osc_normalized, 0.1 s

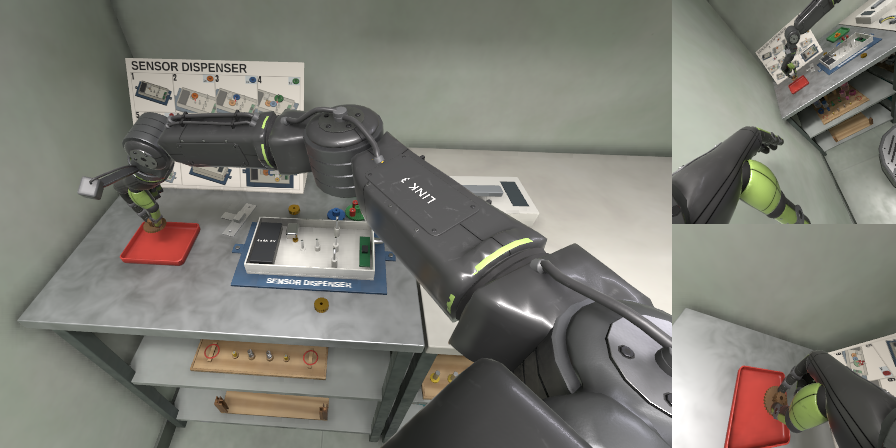R 677 -21 883, 0 1 -100, 91 41 0, 5, tips 15 31 125, 16 59 126, 7 44 68, -10 41 61, -22 40 55. L 268 415 1074, 0 0 -100, -85 53 0, 96, tips 15 12 123, 21 -106 124, 4 -106 125, -13 -107 122, -28 -104 102. Base. Head -36 45. Camera 88 -45 1333, 57 -42 -71, -59 -81 0

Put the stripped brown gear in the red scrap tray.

[0.003, 0.001, -0.056, -0.002, -0.003, 0.005, 1.00, 0.000, 0.000, 0.000, 0.000, 0.000, 0.000, 0.000, 0.000, 0.000, 0.000, 0.000, 0.000, 0.000, 0.000, 0.000, 0.000, 0.000, 0.000, 0.000, 0.000, 0.000, -1.00, 0.000, 0.000, 0.000, 0.000, 0.000, 0.000, 0.000, 0.000, 0.000, 0.000, 0.000, 0.000, 0.000, 0.000, 0.000, 0.000, 0.000, 0.000, 0.000, 0.000]
